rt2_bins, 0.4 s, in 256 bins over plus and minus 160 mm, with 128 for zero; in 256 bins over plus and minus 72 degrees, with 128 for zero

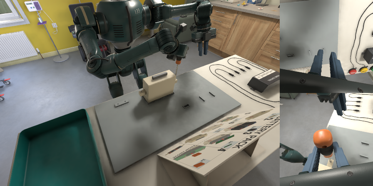R 421 144 249, -32 71 -62, 89 46 7, 31. L 415 327 210, 27 8 -96, 30 94 17, 17. Base. Camera 865 -293 571, -65 30 -70, 45 89 -3

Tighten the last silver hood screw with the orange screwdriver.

0 127 129 124 128 128 128 255 128 128 128 128 128 128 215 128 128 128
